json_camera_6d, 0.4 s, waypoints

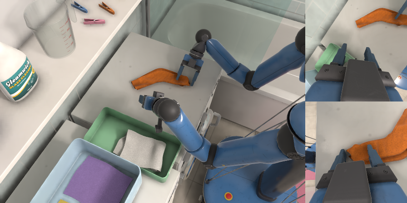R 160 -103 1388, -35 89 29, -91 -40 13, 66. L -15 -5 1145, -31 -16 94, 93 17 33, 56. Base. Camera 1995, 0 -53 -85
{"right": {"position": [0.160, -0.103, 1.388], "rotation": [-0.230, 0.224, -0.947, -0.909, -0.396, 0.127], "gripper": 0.066}, "left": {"position": [-0.015, -0.005, 1.145], "rotation": [0.209, -0.973, -0.094, 0.928, 0.166, 0.334], "gripper": 0.056}, "base": [0.000, 0.000, 0.000]}

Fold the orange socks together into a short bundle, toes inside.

{"right": {"position": [0.147, -0.107, 1.393], "rotation": [-0.233, 0.228, -0.945, -0.906, -0.404, 0.126], "gripper": 0.048}, "left": {"position": [-0.016, -0.005, 1.145], "rotation": [0.208, -0.974, -0.094, 0.928, 0.166, 0.333], "gripper": 0.056}, "base": [0.000, 0.000, 0.000]}
